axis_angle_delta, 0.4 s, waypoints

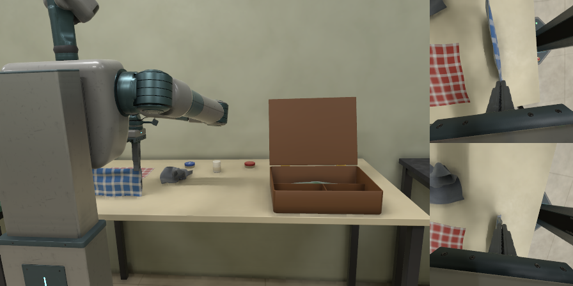R 435 -19 128, -9 2 -100, -100 -1 9, 2. L 433 208 128, -9 -2 -100, -100 -1 9, 2. Base. Camera -842 -544 535, 96 14 -23, 13 -99 -4

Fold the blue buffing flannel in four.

right position: 4.1 0.0 -2.7; rotation: 0.00 1.00 0.00 6.9; gripper: 0.3
left position: 4.0 0.0 -2.7; rotation: -0.04 1.00 -0.02 6.7; gripper: 0.3
base: 0.0 0.0 0.0
